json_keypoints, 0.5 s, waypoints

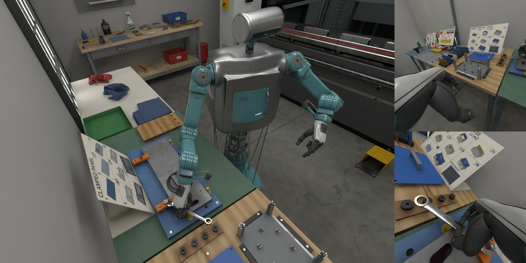R 530 -432 34, 6 8 -99, 72 -69 -2, 4, tips 18 33 106, 18 60 108, 6 45 63. L 441 114 172, -10 -49 -87, -98 19 1, 37, tips 15 -11 124, 15 -82 126, 6 -44 74. Base. Camera 962 -417 828, -75 11 -65, 20 98 -7
{"right": {"points": [523.3, -441.8, 153.0, 521.3, -423.4, 33.9, 539.0, -440.3, 33.5], "thumb": [18.3, 32.8, 106.4], "index": [18.5, 59.5, 108.1], "middle": [6.3, 44.9, 62.5]}, "left": {"points": [453.1, 172.7, 276.3, 413.2, 119.3, 172.5, 469.3, 108.7, 172.1], "thumb": [15.1, -10.8, 124.4], "index": [15.2, -82.2, 125.5], "middle": [6.1, -43.6, 74.2]}, "base": [0.0, 0.0, 0.000]}

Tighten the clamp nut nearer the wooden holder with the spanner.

{"right": {"points": [544.2, -438.8, 156.5, 527.5, -406.2, 41.8, 542.1, -419.3, 37.7], "thumb": [17.0, 38.7, 101.5], "index": [19.3, 53.8, 105.4], "middle": [6.3, 45.0, 63.3]}, "left": {"points": [452.7, 172.2, 276.5, 412.8, 118.9, 172.7, 469.1, 108.3, 172.3], "thumb": [14.7, -11.0, 124.4], "index": [16.0, -81.4, 125.6], "middle": [6.1, -43.7, 74.7]}}
